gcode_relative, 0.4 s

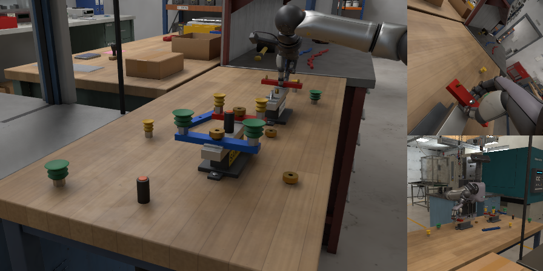R 356 -603 964, 4 -1 -100, -11 -99 1, 19, tips 12 24 104, 20 55 105, 5 55 105, -8 36 47. Base. Camera 288 456 1204, 25 -90 -37, -96 -27 2

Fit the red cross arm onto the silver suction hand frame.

G91 G1 X0.0 Y0.0 Z0.0 A0.0 B0.0 C0.0 S21.8
M100 (thumb) -2.6 -22.7 7.1
M100 (index) 2.0 13.7 3.4
M100 (middle) 0.3 11.8 4.3
